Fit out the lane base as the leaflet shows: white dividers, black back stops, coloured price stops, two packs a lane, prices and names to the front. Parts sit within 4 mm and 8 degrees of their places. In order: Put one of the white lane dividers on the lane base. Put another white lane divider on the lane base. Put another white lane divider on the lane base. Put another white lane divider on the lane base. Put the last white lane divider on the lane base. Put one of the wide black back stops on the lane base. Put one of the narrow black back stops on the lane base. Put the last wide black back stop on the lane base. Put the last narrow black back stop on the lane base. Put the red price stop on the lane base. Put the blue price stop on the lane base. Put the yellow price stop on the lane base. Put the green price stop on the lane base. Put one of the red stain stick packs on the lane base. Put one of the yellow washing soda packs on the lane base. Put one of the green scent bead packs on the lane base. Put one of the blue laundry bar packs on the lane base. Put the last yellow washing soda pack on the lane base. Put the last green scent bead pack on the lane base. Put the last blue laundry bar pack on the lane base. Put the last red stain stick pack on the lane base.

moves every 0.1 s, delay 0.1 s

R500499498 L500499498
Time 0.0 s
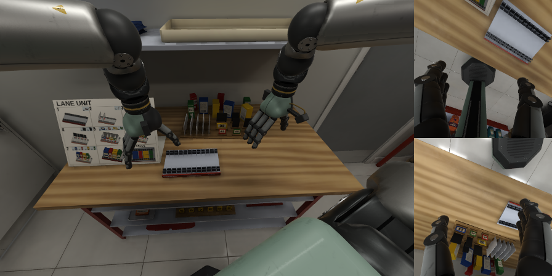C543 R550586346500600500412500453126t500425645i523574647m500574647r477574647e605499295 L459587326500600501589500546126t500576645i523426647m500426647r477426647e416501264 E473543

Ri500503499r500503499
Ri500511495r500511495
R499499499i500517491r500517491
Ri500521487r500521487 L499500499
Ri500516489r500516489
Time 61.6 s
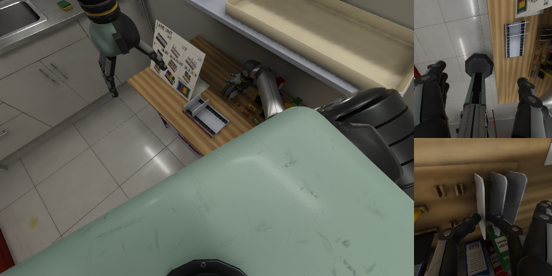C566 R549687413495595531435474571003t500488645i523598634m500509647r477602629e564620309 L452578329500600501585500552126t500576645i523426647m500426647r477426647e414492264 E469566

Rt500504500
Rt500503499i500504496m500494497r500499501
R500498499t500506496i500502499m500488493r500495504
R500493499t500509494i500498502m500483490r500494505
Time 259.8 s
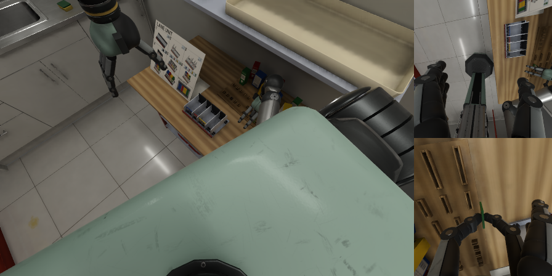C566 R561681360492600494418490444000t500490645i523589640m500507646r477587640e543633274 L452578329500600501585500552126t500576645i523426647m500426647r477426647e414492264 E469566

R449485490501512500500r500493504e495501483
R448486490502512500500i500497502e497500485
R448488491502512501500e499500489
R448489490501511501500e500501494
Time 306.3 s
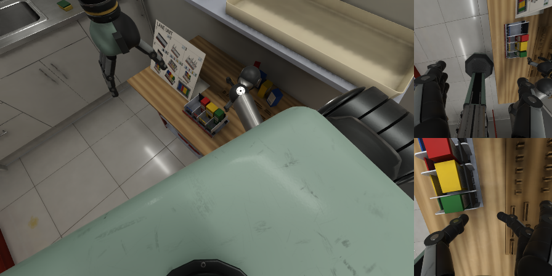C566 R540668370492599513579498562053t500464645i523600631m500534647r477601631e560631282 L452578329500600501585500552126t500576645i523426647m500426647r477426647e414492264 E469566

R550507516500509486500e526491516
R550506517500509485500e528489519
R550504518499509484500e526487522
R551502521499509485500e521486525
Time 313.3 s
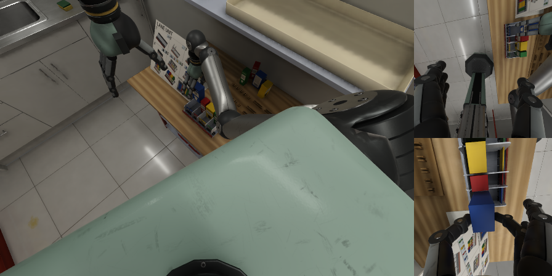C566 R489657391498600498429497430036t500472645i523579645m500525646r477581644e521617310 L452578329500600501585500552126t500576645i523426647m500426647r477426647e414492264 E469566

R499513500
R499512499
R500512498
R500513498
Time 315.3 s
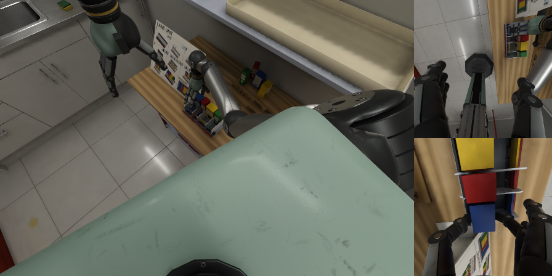C566 R489678392498600498429497430040t500471645i523579645m500528647r477581644e527618311 L452578329500600501585500552126t500576645i523426647m500426647r477426647e415492264 E469566

Rt500497500m500502500
R500496498t500495500m500503500
R500491498t500496500m500503500
R500486499t500499500i500501499m500501500r500501499
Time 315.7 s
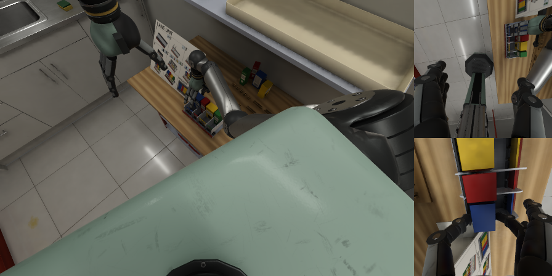C566 R490676392498600498429497430046t500467645i523579645m500531647r477581644e526618311 L452578329500600501585500552126t500576645i523426647m500426647r477426647e414492264 E469566

R504483500501500501500t500496500i500512493m500504500r500511493
R510484502501501502500t500493500i500516491m500507500r500514492
R523488507503501505500t500490500i500516490m500510500r500513491
R536493512505502508500t500491500i500511492m500509500r500512491
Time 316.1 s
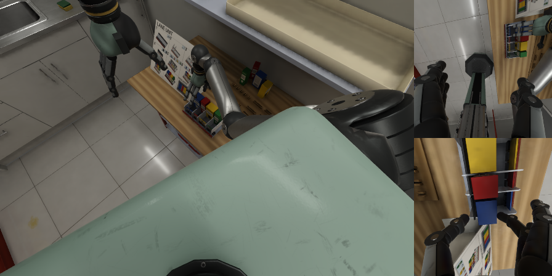C566 R494670394494600501428496431057t500462645i523593637m500537647r477593637e526619309 L452578329500600501585500552126t500576645i523426647m500426647r477426647e415492264 E469566

R548498513506502508500i500509493
R552500513506502507500t500496500r500506495
R553502511507502505500i500504497r500503497
R554502509508501503500
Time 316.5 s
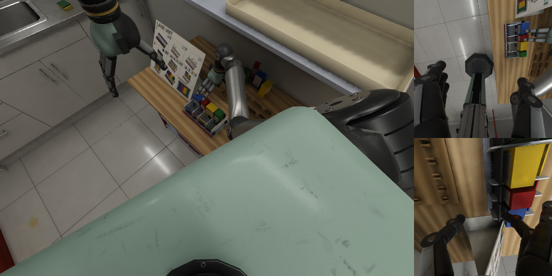C566 R516670400483598510427494432069t500456645i523602630m500542647r477601630e531622306 L452578329500600501585500552126t500576645i523426647m500426647r477426647e414492264 E469566

R554502507507501502500
R554501507506501502500
R553499508506500502500
R554498508505500502500e513498508
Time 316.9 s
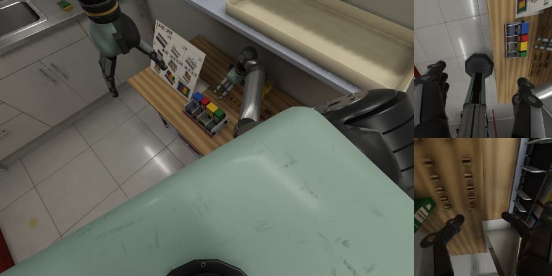C566 R540671404480596520426498432069t500456645i523603629m500543647r477602629e537623306 L452578329500600501585500552126t500576645i523426647m500426647r477426647e414492264 E469566

R553497508505500503500
R553495508504500503500
R553495508504500504500
R555495509504500504500
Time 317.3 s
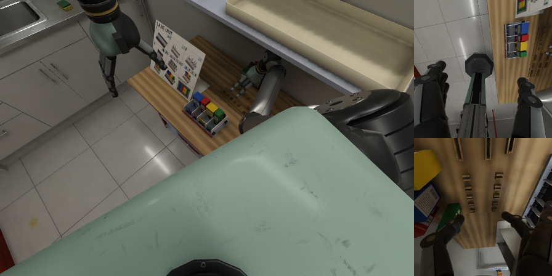C566 R563669408474593526427499432069t500456645i523603629m500543647r477602629e543620313 L452578329500600501585500552126t500576645i523426647m500426647r477426647e414492264 E469566

R554497509503500504500
R553499509503500504500
R546501507503500504500
R537502504503501503500
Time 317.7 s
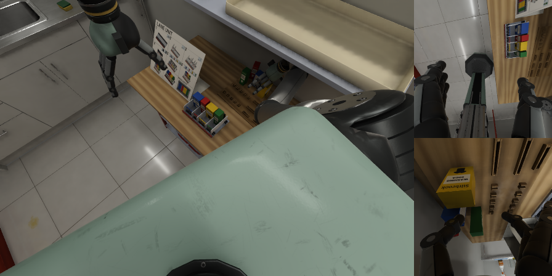C566 R585669413468590530427497432069t500456645i523603629m500543647r477602629e558613321 L452578329500600501585500552126t500576645i523426647m500426647r477426647e414492263 E469566

R525503502502501502500
R515504501502500501500
R507502499
hold
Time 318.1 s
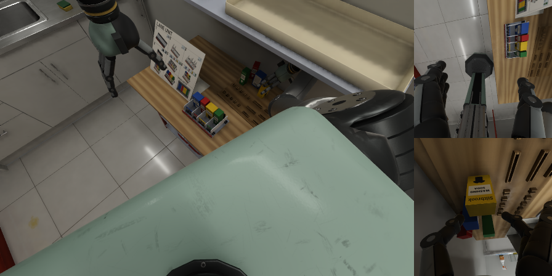C566 R593671414466588533427497432069t500456645i523603629m500543647r477602629e565610322 L452578329500600501585500552126t500576645i523426647m500426647r477426647e413492263 E469566

hold
hold
R498503500
R497508501500501500500t500502500m500498500
R498511500t500505500m500495500
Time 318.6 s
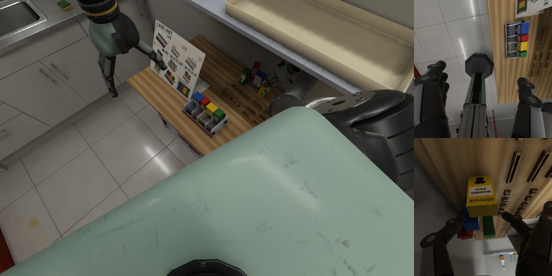C566 R592672414466588533427497432069t500456645i523603629m500543647r477602629e566610322 L452578329500600501585500552126t500576645i523426647m500426647r477426647e414492264 E469566

R499510499
R500506498t500505500m500495500
Rt500505500m500495500
Rt500505500m500495500
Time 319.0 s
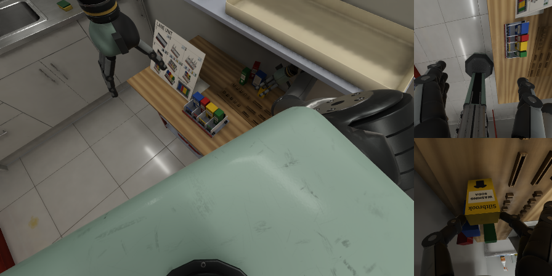C566 R592676415466588533426497432060t500460645i523603629m500537647r477602629e568610321 L452578329500600501585500552126t500576645i523426647m500426647r477426647e414492263 E469566

Rt500505500m500499500
Rt500501500m500501500
Rt500506499i500499501m500488498r500499502
Rt500514497i500496504m500476494r500496503
R499497498t500520495i500494505m500468490r500494505
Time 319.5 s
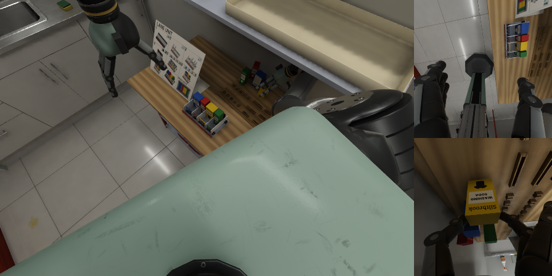C566 R592676415466588533426497432054t500463645i523602630m500535646r477602629e568610321 L452578329500600501585500552126t500576645i523426647m500426647r477426647e414492263 E469566

R499492498i500493506m500471491r500494505
R497486497t500521495i500494505m500470491r500494505
R490484490501504499500i500494505r500493505
R482485481501508497500i500494504r500493505
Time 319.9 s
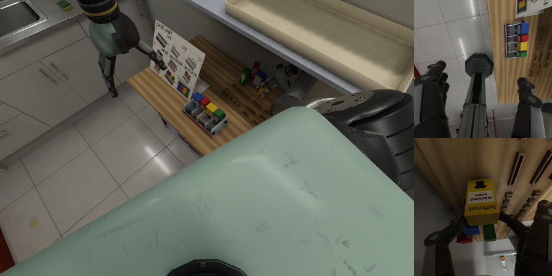C566 R591673414467588533426497433052t500464645i523595636m500534646r477595635e562613320 L452578329500600501585500552126t500576645i523426647m500426647r477426647e413492263 E469566

R472488471502513496500i500495503r500493504
R465490463502516495500i500496502r500493504
R460493458501517496500i500495503r500493504
R461493458500518497500i500494504r500493504
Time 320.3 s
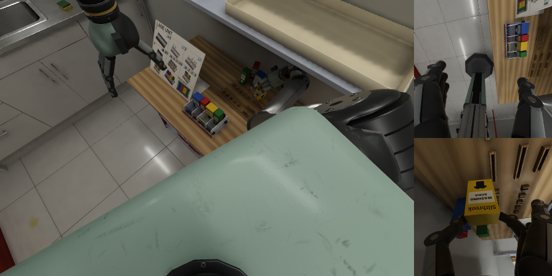C566 R579669401480589541414504449052t500464645i523588640m500534646r477586641e540625303 L452578329500600501585500552126t500576645i523426647m500426647r477426647e414492263 E469566

R463493458499518499500i500494503r500493504
R464492458498517500500
R464491459497517500500
R463490459496516501500i500497501r500498501
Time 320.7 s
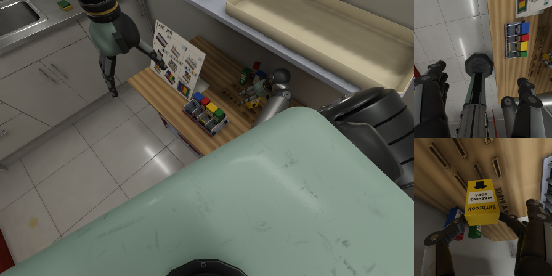C566 R563667384493590542404505474052t500464645i523581644m500534646r477579645e533632276 L452578329500600501585500552126t500576645i523426647m500426647r477426647e414492264 E469566

R463489458495516502500
R463489459495516502500i500497501r500499500e531503458
R463490461495516502500
R462490461495516503500
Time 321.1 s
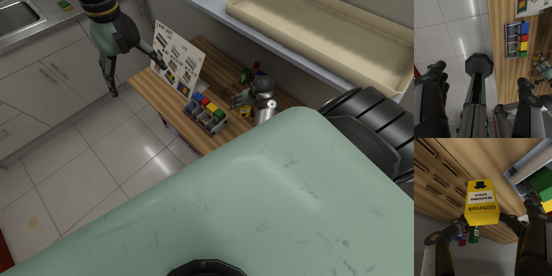C566 R547663366501593537400502498052t500464645i523579645m500534646r477577645e547633257 L452578329500600501585500552126t500576645i523426647m500426647r477426647e415492264 E469566

R461490464496517503500
R459490467496518502500
R458491475498518501500
R458493485500518501500
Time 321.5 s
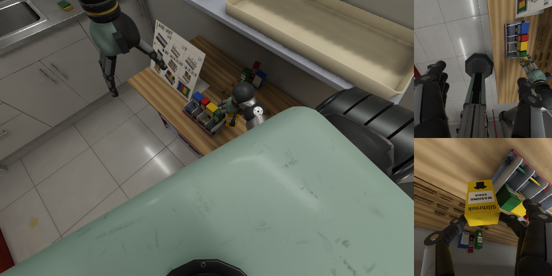C566 R529659351507595531403499524052t500464645i523578645m500534646r477577645e564632258 L452578329500600501585500552126t500576645i523426647m500426647r477426647e414492265 E469566

R461495497502518500500
R463497507503518499500
R464498516505518497500
R466499522506517497500
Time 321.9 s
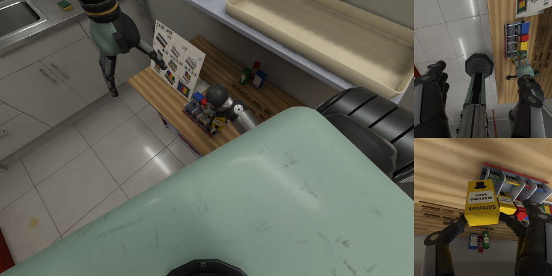C566 R512658350516594531413498549052t500464645i523578645m500534646r477577645e566631279 L452578329500600501585500552126t500576645i523426647m500426647r477426647e414492264 E469566

R470500524507516497500
R474501522506514497500
R481501517505510498500
R489501510503506499500
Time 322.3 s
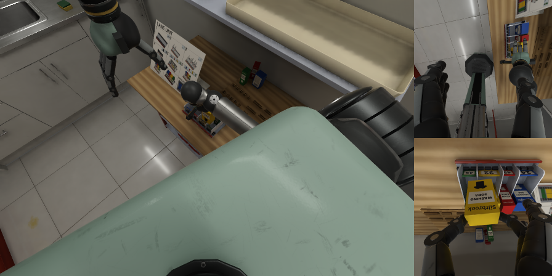C566 R500659360528589535426497568052t500464645i523578645m500534646r477577645e558627296 L452578329500600501585500552126t500576645i523426647m500426647r477426647e415492264 E469566

R495500504
hold
hold
hold
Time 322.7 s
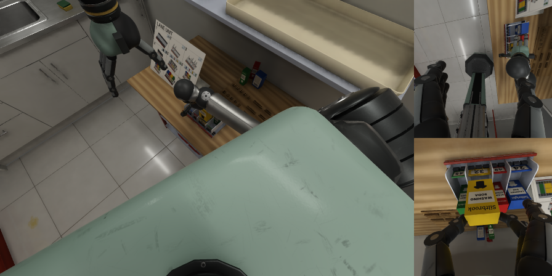C566 R498660362530589535429496570052t500464645i523578645m500534646r477577645e557627298 L452578329500600501585500552126t500576645i523426647m500426647r477426647e414492264 E469566

R503500501
R505503502
R504506502
R503508500500501500500
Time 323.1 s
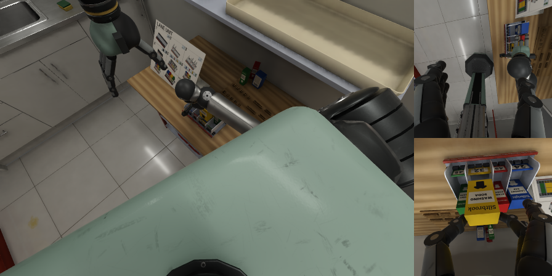C566 R500661363530589535429496570052t500464645i523578645m500534646r477577645e558627298 L452578329500600501585500552126t500576645i523426647m500426647r477426647e415492264 E469566

R502512500
R501516500
R500519499
R500520499
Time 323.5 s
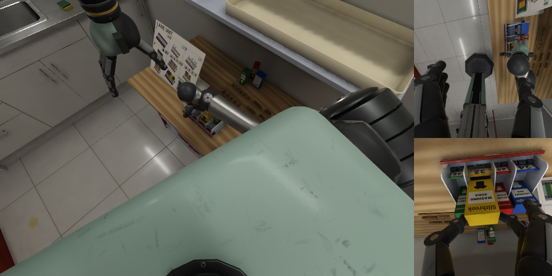C566 R501667364530589535429496571052t500464645i523578645m500534646r477577645e560627299 L452578329500600501585500552126t500576645i523426647m500426647r477426647e414492264 E469566

R500515499
R500509499
R500504499
hold
